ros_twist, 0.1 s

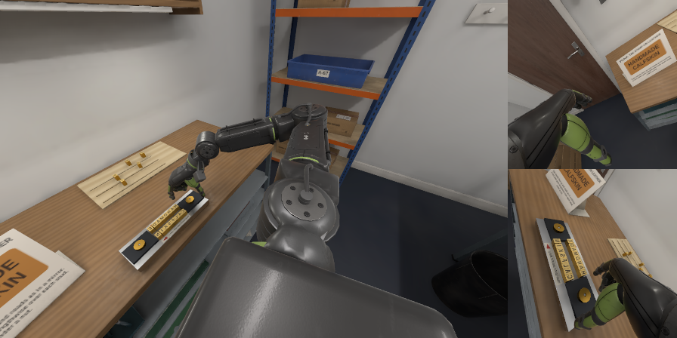R 402 -357 63, 1 0 -100, 88 47 0, 61, tips 15 -6 124, 15 98 125, 6 43 74, -10 40 66, -21 39 60. L 349 351 344, 0 0 -100, -100 0 0, 96, tips 15 12 123, 21 -106 124, 4 -106 125, -13 -107 122, -28 -104 102. Base. Head -70 42. Camera 49 -79 538, 25 -70 -67, -94 -34 0

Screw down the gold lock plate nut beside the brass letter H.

right_twist: {linear: {x: 0.001, y: -0.001, z: -0.016}, angular: {x: 0.00, y: 0.00, z: 0.00}}
right_gripper: {position: 0.045}
right_thumb: {thumb_x: 0.000, thumb_y: 0.020, thumb_z: -0.028}
right_index: {index_x: 0.000, index_y: -0.058, index_z: -0.054}
right_middle: {middle_x: 0.000, middle_y: 0.000, middle_z: 0.000}
right_ring: {ring_x: 0.000, ring_y: 0.000, ring_z: 0.000}
right_little: {little_x: 0.000, little_y: 0.000, little_z: 0.000}
left_twist: {linear: {x: 0.000, y: 0.000, z: 0.000}, angular: {x: 0.00, y: 0.00, z: 0.00}}
left_gripper: {position: 0.096}
left_thumb: {thumb_x: 0.000, thumb_y: 0.000, thumb_z: 0.000}
left_index: {index_x: 0.000, index_y: 0.000, index_z: 0.000}
left_middle: {middle_x: 0.000, middle_y: 0.000, middle_z: 0.000}
left_ring: {ring_x: 0.000, ring_y: 0.000, ring_z: 0.000}
left_little: {little_x: 0.000, little_y: 0.000, little_z: 0.000}
cmd_vel: {linear: {x: 0.000, y: 0.000}, angular: {z: 0.00}}
head: {pan: 0.00, tilt: 0.00}
